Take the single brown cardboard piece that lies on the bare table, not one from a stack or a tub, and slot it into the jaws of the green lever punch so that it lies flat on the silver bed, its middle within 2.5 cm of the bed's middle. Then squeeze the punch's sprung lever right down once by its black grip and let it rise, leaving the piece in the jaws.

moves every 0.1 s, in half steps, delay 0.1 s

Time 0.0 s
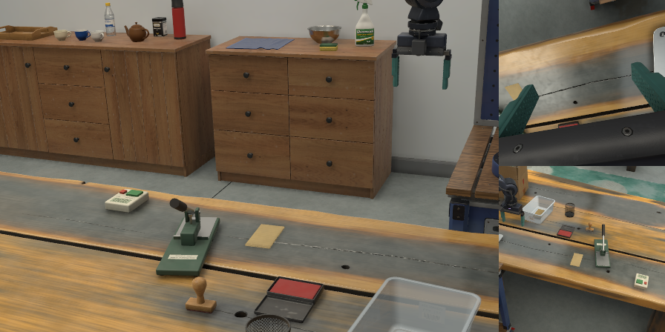C520 R601607674500600500591500459110e711493698

hold
R484508499
R460524497
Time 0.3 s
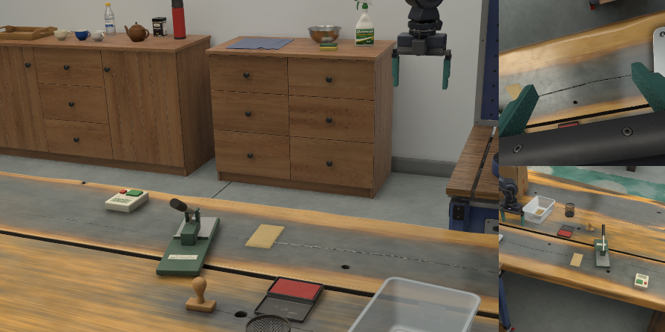C520 R601607674500600500591500459110e711493698

R424544494500498500500
R394564492
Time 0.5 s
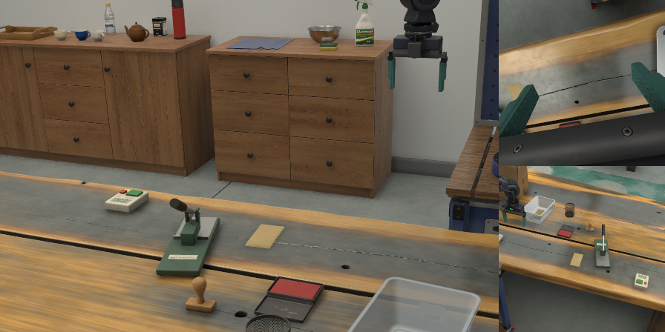C520 R597609674500600500591500459110e707492698

R371576492500498500500
R361584490500498500500
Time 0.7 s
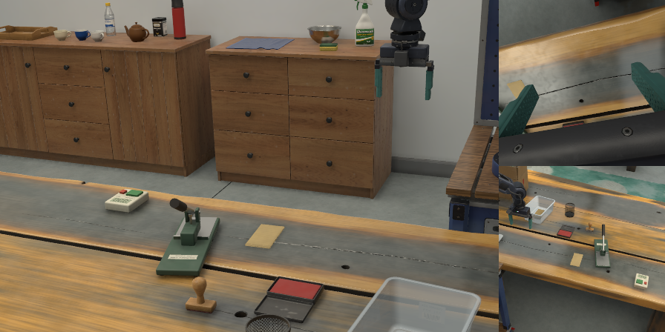C520 R588615673500600500592500460110e696491698

R357584490
R356586489500496502500
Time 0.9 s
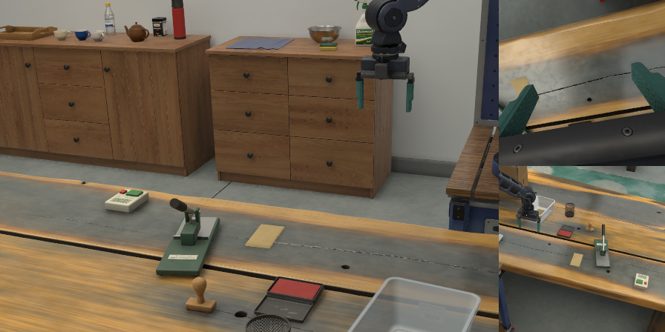C520 R576622672501600500592499461110e679491698

R356586489
R356586489500496502500e321548501
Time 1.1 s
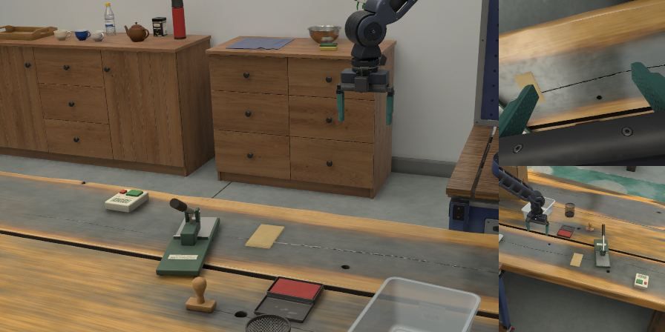C520 R563629671501600500592500462110e662493698

R354586489
R353586491500498502500
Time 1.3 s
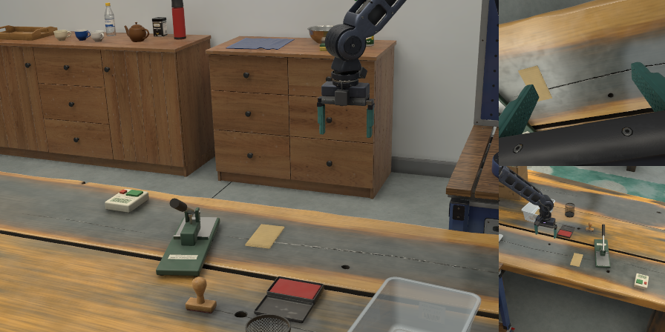C520 R551637670501600500593500463110e647496697

R356588489500498502500
R361590490500496502500
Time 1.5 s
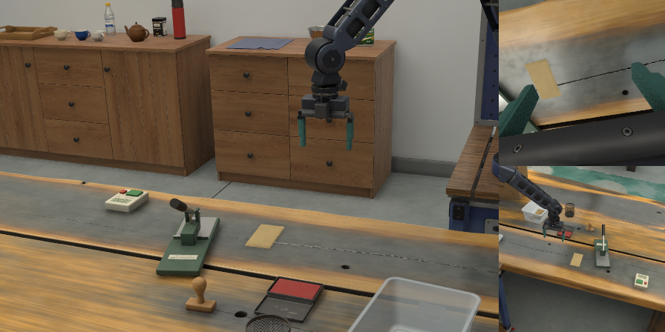C520 R539644669500600500593500463110e632502697

R370594490
R378600491
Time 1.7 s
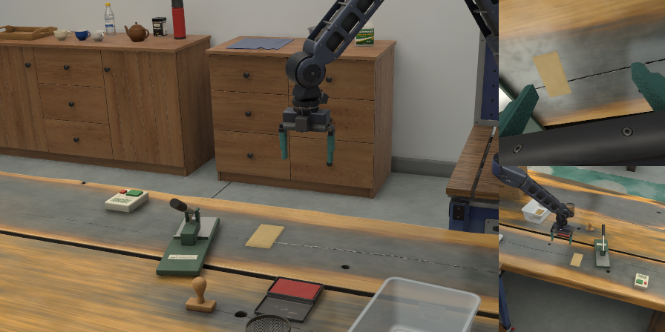C520 R527652668500600500593500464110e619508697

R394608492
R408616493500498500500
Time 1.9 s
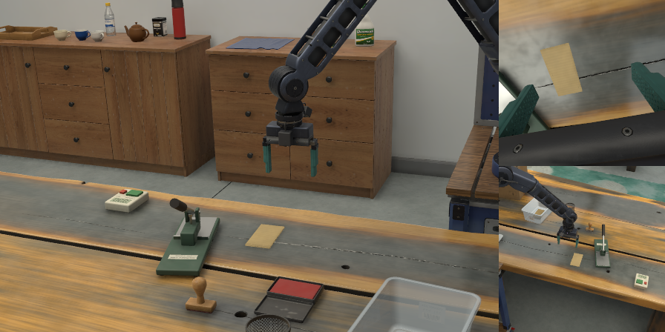C520 R514663667500600500594500465110e602520695

R430622495
R448626496
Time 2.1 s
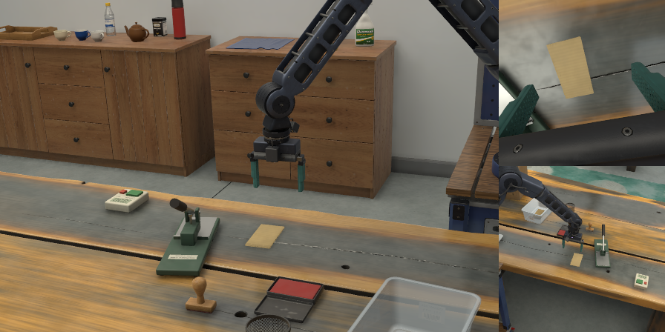C520 R509671667501600500594499465110e598524694

R468614498
R482596499
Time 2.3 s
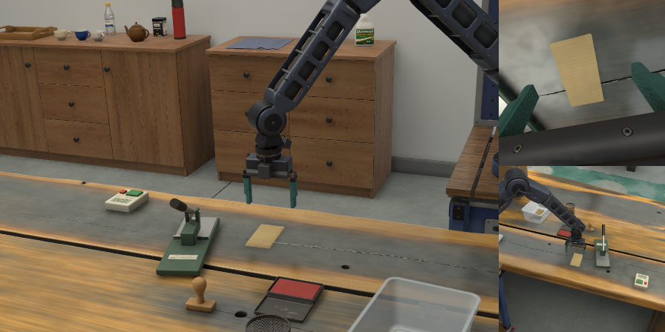C520 R505682667501600500594499465110e589532693

R494564501
R498534500500500502500
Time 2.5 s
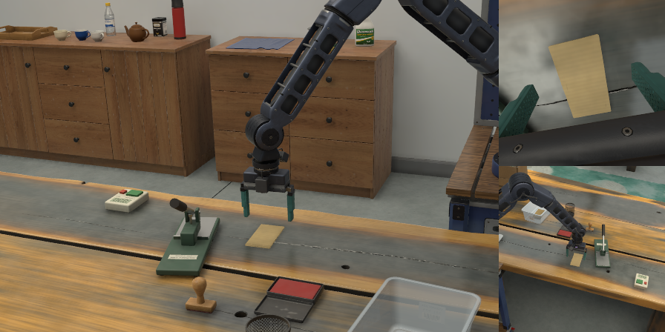C520 R503690667501600500594499465110e584537692

hold
hold
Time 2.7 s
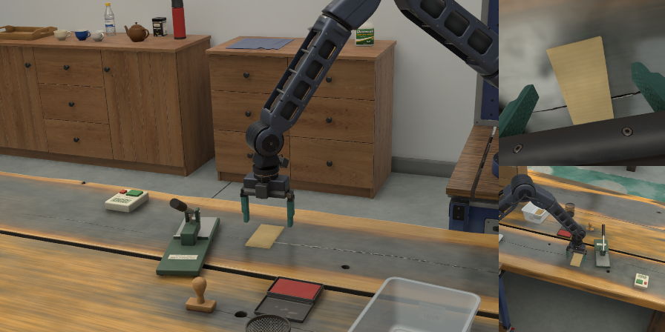C520 R503692666500600500594500465110e582540692

hold
R498512498500500500478
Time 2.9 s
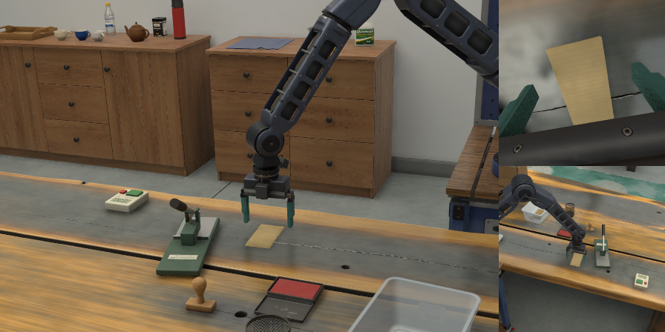C520 R503693666500600500594500465110e582540692

R497526495
R497534495
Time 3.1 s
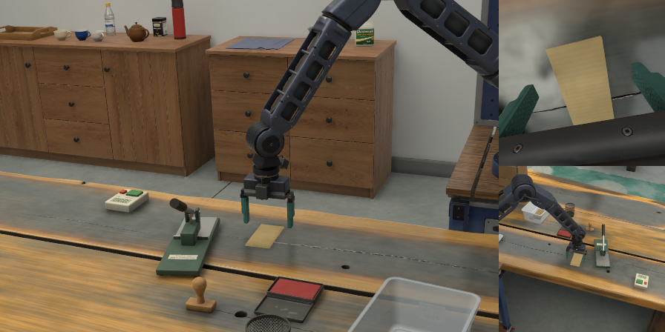C520 R503694666500600500594500465105e581541691

R498530498
R500520500
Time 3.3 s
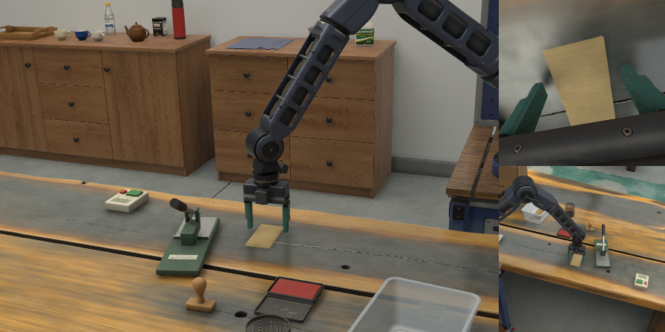C520 R503697666500600500594500465088e580542691

R500514500
hold
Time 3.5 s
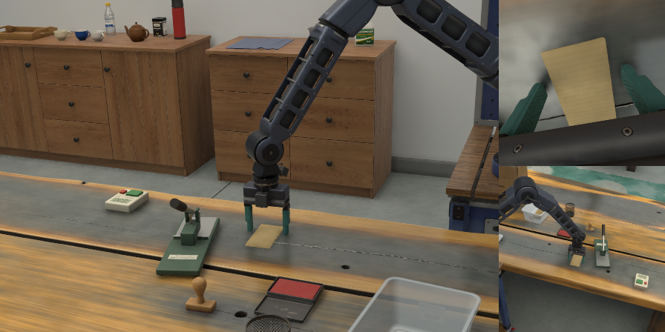C520 R503698666500600500594500465088e579543691

hold
hold
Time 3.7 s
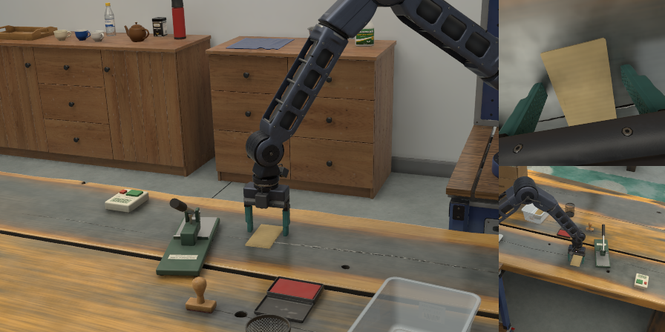C520 R503699666500600500594500465088e579544691

R500502500500500500474
hold
hold
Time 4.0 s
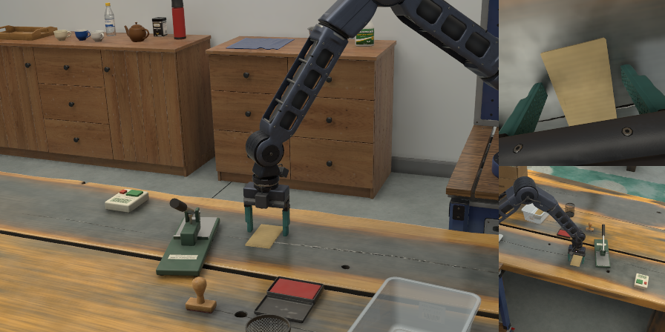C520 R503699666500600500594500465087e579544691

hold
hold
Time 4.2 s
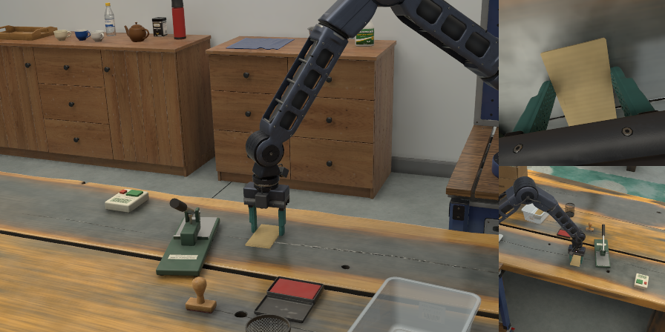C520 R503699666500600500594500465066e579544691

hold
R498480502
R491456506500498500500
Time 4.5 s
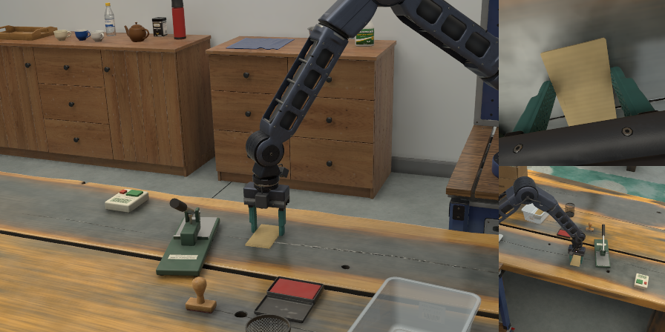C520 R503699666500600500594500465066e579544691

R470434519500496500500
R447430535500492500500
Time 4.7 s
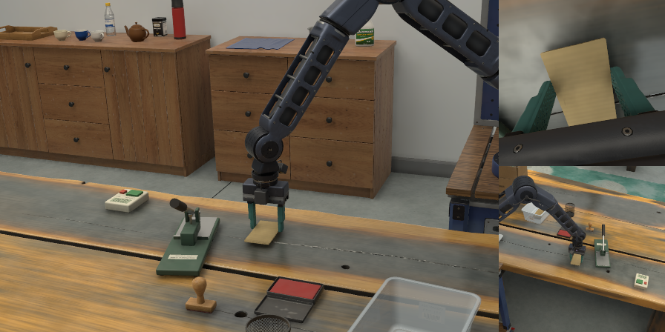C520 R502695666500600500594500466066e580542691

R423444553500490500500
R407462562500486500500e476528554
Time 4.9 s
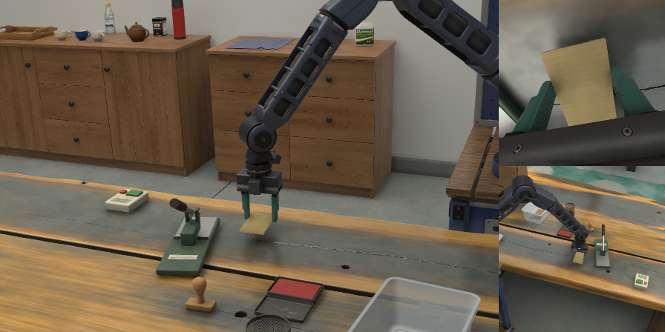C520 R495687671500600500595500469066e581541695

R400480565500486500500
R398490568500484500500
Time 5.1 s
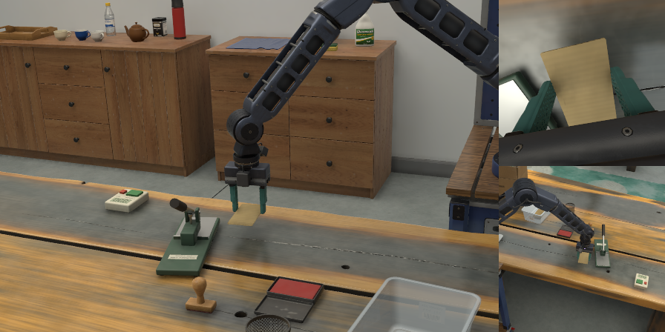C520 R489686675500600500596500472066e580542697

R396498566500484500500
R396502566500484502500
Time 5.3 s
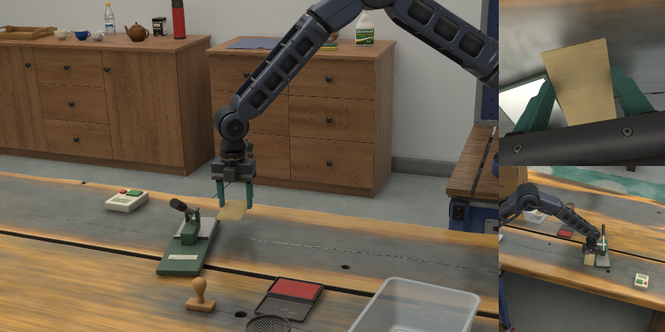C520 R480685681500600500597500477066e576547702

R397512560500486502500
R403522551500486502500
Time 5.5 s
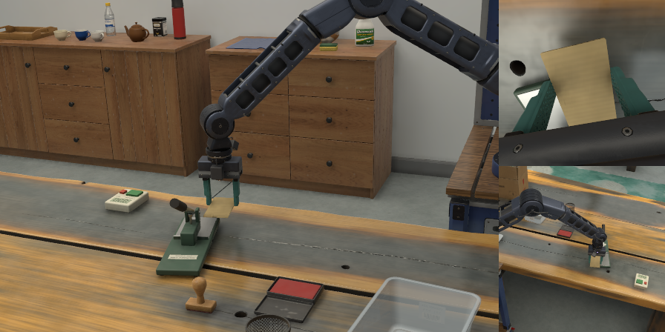C520 R469685688500600500598500482066e570556707

R426534527
R452538505500494500500
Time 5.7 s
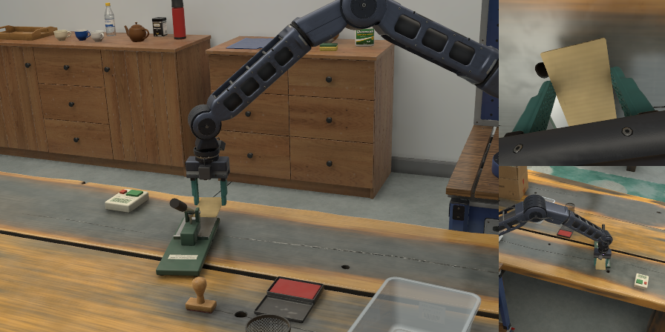C520 R463687690500600500599500485066e568560708

R479528494
hold
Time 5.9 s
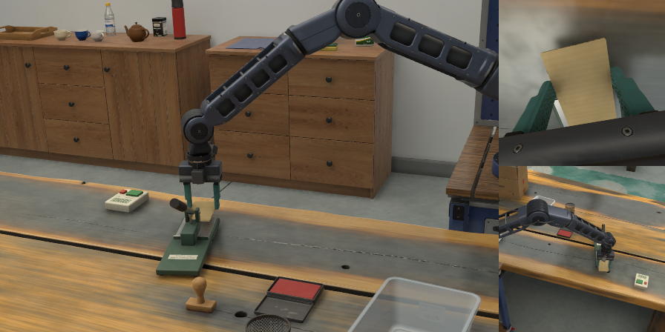C520 R459691691500600500599499487066e565566708

hold
hold
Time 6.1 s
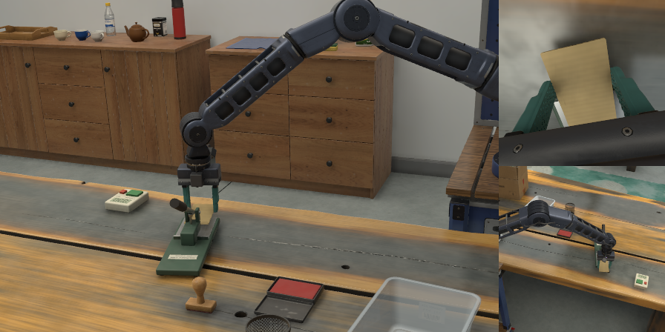C520 R458692690500600500599500487066e564568708

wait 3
R499502486
R497506471
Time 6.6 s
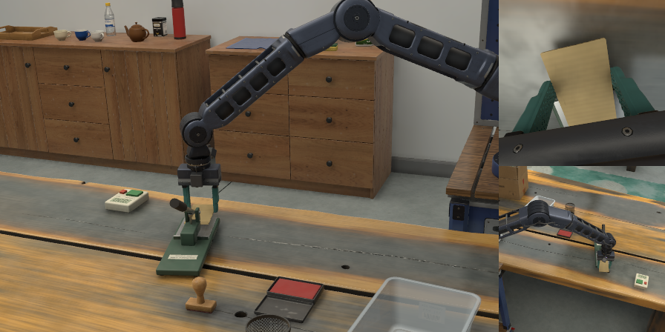C520 R458692690500600500599500487066e564568708

R495506452
R492504444
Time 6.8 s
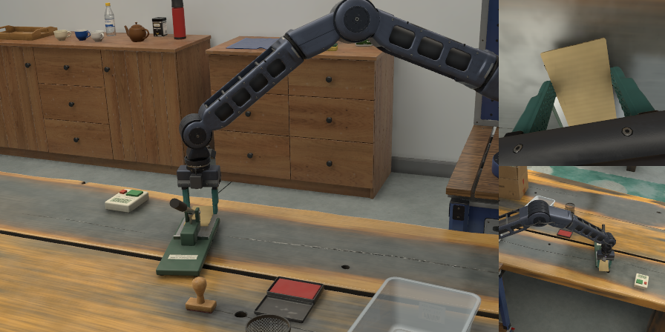C520 R458692687500600500599500487066e564568707

R493500442
R492500444
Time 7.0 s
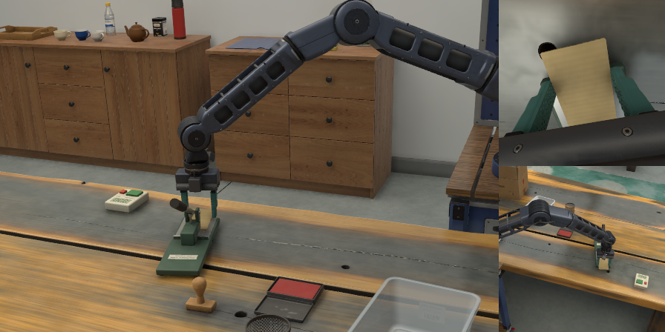C520 R457693682500600500599500487066e563570704

R494500456
R496502469
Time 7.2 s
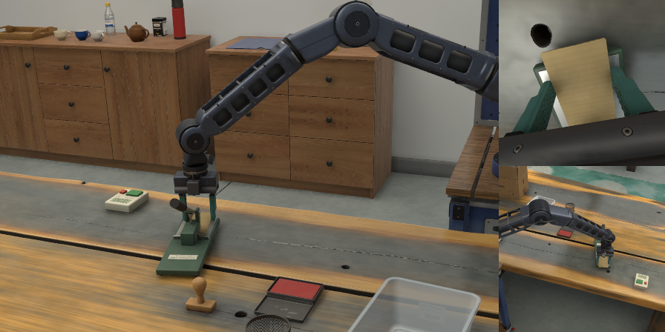C520 R457693678500600500599500487066e563571701

R499502482
R500504490
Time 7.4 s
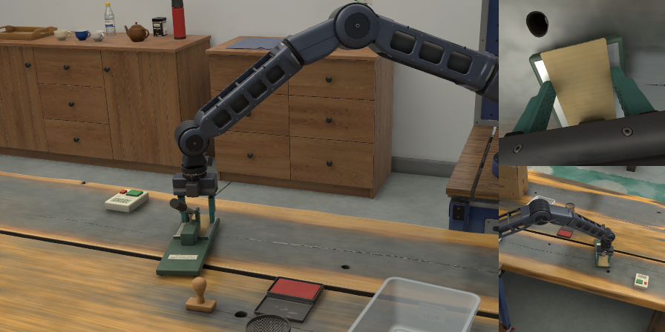C520 R456693675500600500599500487066e562571699

hold
hold
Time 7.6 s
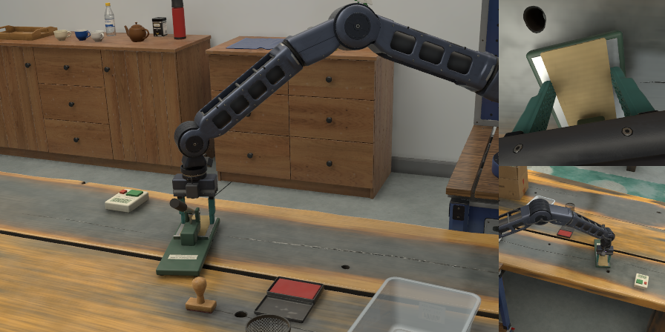C520 R456693674500600500599500487066e562572699

hold
R500500500500500500517
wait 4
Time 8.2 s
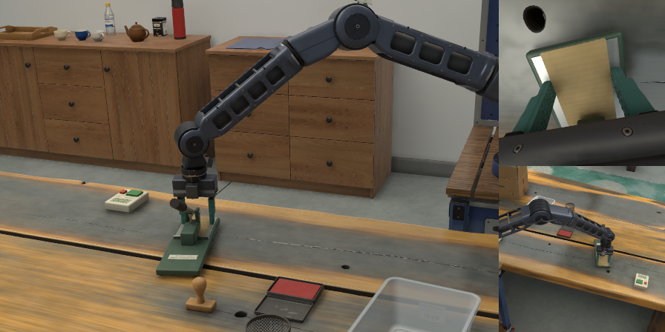C520 R456693674500600500599500487066e562572698

hold
hold
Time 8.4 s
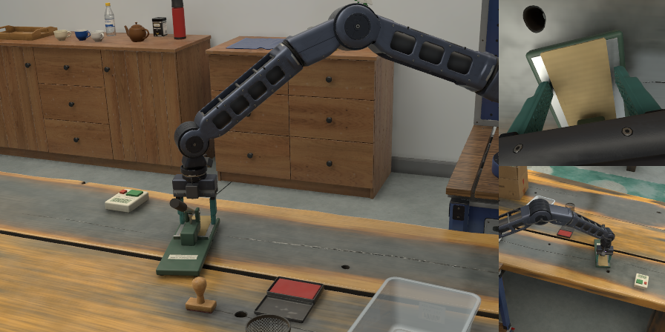C520 R456693674500600500599500487082e562572699

hold
R500484500
R500456498
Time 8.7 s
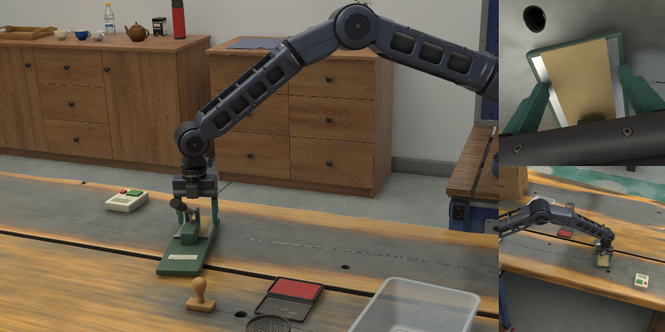C520 R456693674500600500599500487082e562572699

R499420494500500500460
R499392486500500500460
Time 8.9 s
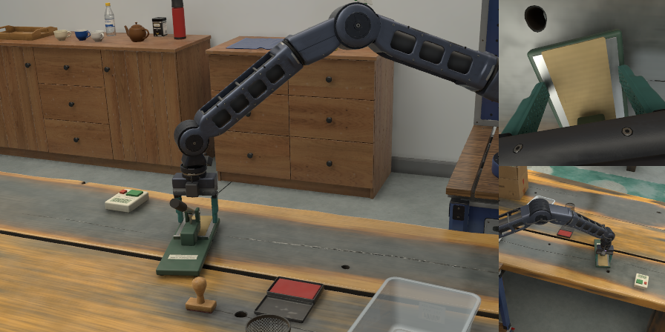C520 R456691674500600500599500487083e563570699

R495378471500500500460
R494378454
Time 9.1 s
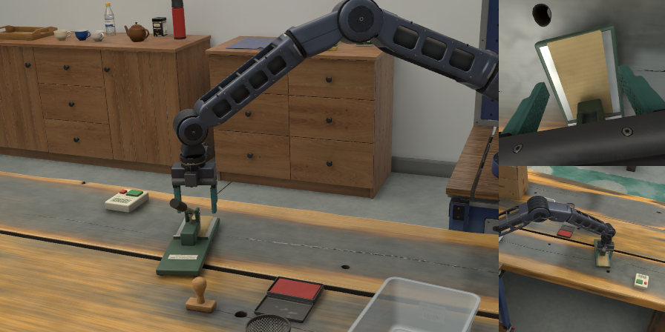C520 R456682673500600500599500487083e565566698

R490388433500500500460
R488402412500500500460
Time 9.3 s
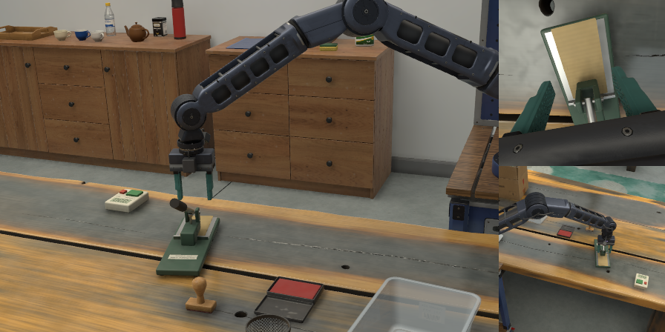C520 R456669669500600500599500487047e568560695

R487418396500500500460
R486428388
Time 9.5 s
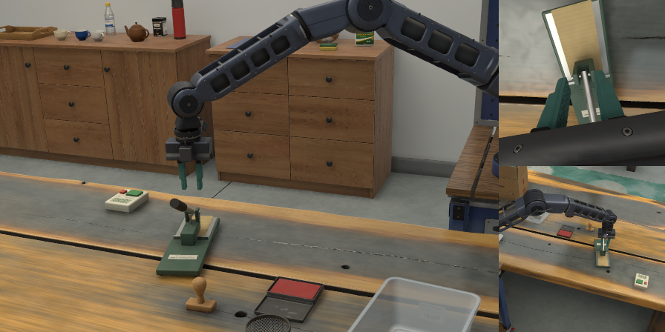C520 R455663663500600500599500487019e568560693

R486444381
R484462377
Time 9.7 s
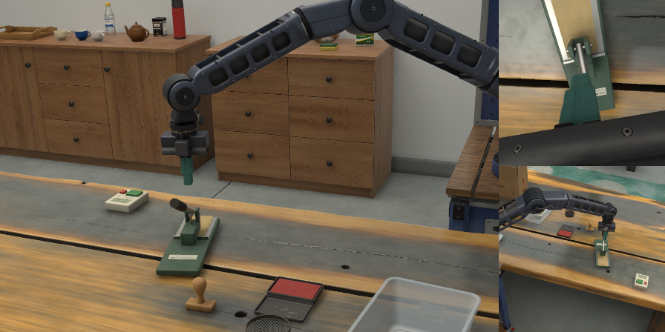C520 R453655651500600500599500487000e568561685

R484488389
R488510412
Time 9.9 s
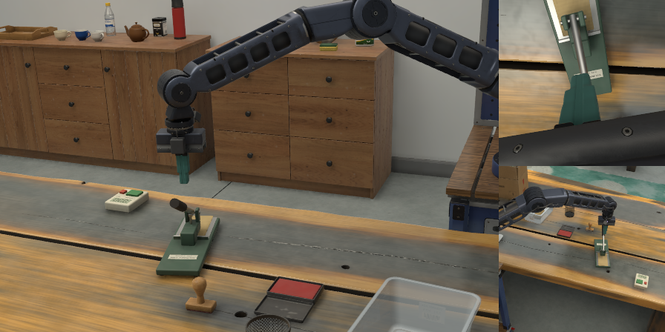C520 R452652643500600500599500487000e568563681

R492520444
hold
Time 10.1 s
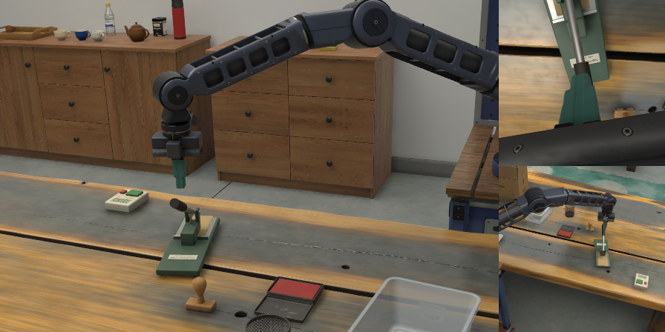C520 R451652635500600500599500487000e566567676

hold
hold
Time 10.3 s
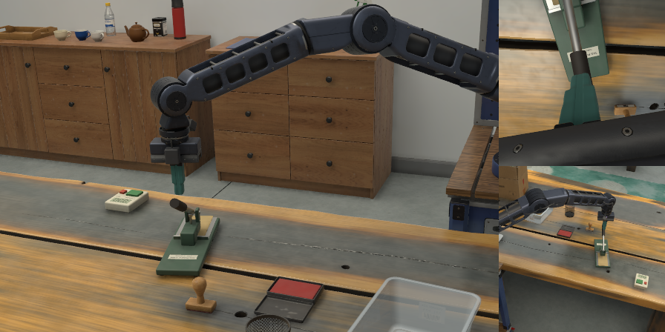C520 R451654631500600500599500487000e566570674

hold
R500514492
R497528481
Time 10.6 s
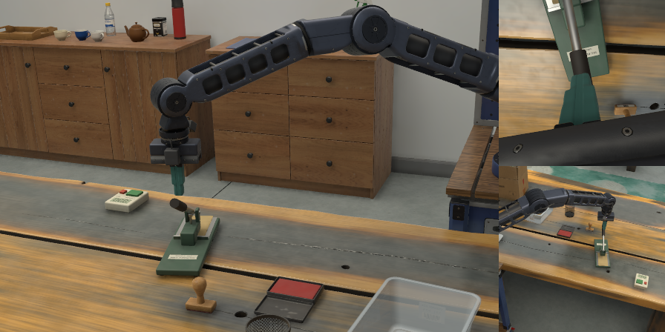C520 R451654631500600500599500487000e566570674

R495548473
R496556469
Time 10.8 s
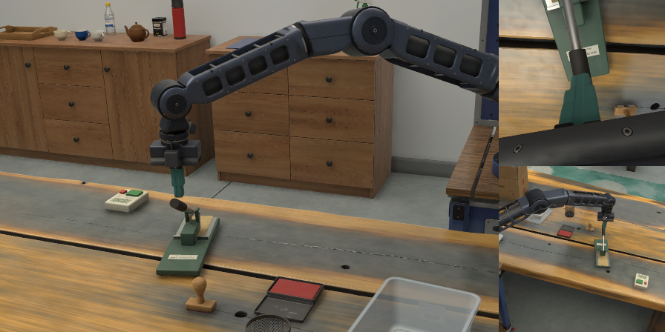C520 R451656630500600500599500487000e565571673

R495564471
R497564475
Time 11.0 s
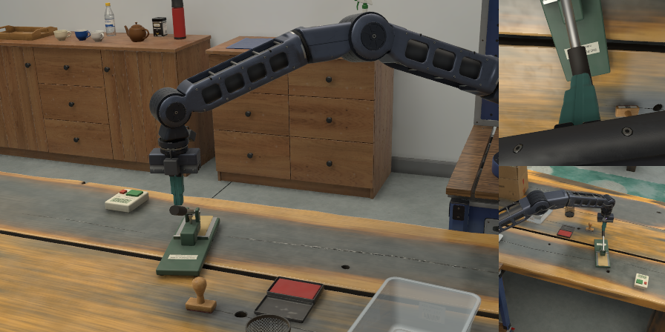C520 R450661627500600500599500487000e564575671

R497560483
R498554487e488532498
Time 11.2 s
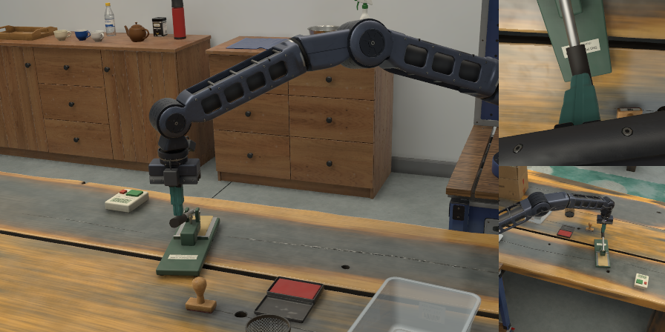C520 R450666625500600500599500487000e563578670

R500548492
R499544494
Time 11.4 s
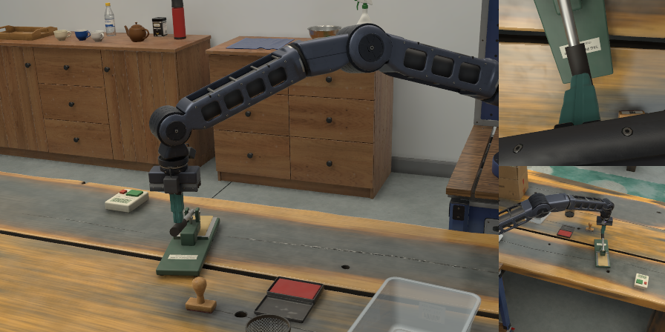C520 R450669624500600500599500487000e563580669

R501536496
R500518500
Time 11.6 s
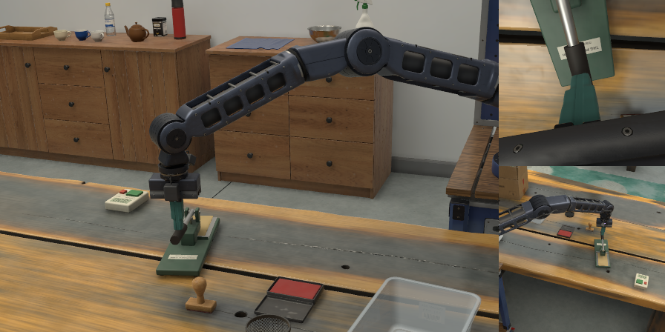C520 R450674623500600500599500487000e562583669

R500516500
R500514500
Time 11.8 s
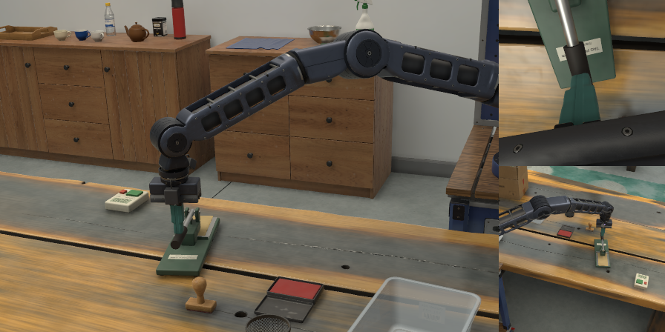C520 R450676623500600500599500487000e561584669

hold
hold
